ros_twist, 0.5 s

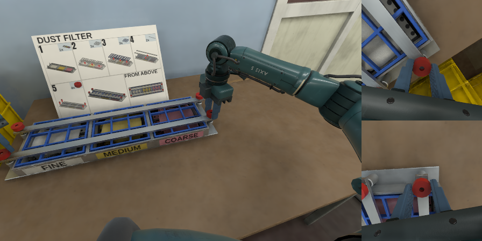R 513 -258 73, 0 0 -100, -99 -15 0, 30. L 525 353 73, 0 0 -100, -63 77 0, 29. Base. Head -17 43. Camera 109 -25 457, 70 -22 -68, -29 -96 0

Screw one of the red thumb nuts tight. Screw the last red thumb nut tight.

right_twist: {linear: {x: 0.000, y: 0.000, z: 0.000}, angular: {x: 0.00, y: 0.00, z: -0.28}}
right_gripper: {position: 0.018}
left_twist: {linear: {x: 0.000, y: 0.000, z: 0.000}, angular: {x: 0.00, y: 0.00, z: -0.29}}
left_gripper: {position: 0.018}
cmd_vel: {linear: {x: 0.000, y: 0.000}, angular: {z: 0.000}}
head: {pan: 0.00, tilt: 0.00}
